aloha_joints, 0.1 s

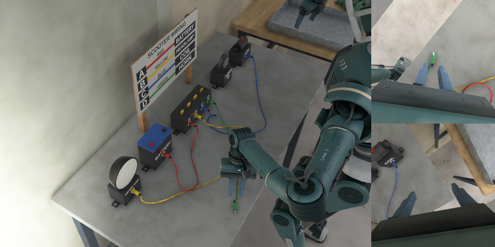R joints 132 88 -117 123 -91 94 -125, 370 -400 221, 20 -8 -98, -36 -93 0, 88. L joints 91 93 -111 129 -110 92 -24, 265 437 63, -15 28 -95, 89 46 0, 26. Torso joints 425. Base. Camera 38 1103 1133, 36 -58 -73, -85 -53 0
[1.592, 1.619, -1.932, 2.243, -1.920, 1.597, -0.423, 0.23, 2.296, 1.534, -2.043, 2.142, -1.590, 1.647, -2.184, 0.80, 0.425, 0.000, 0.000, 0.000]

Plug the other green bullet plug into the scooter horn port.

[1.553, 1.632, -1.958, 2.201, -1.935, 1.542, -0.372, 0.23, 2.294, 1.534, -2.044, 2.142, -1.592, 1.646, -2.185, 0.80, 0.425, 0.000, 0.000, 0.000]
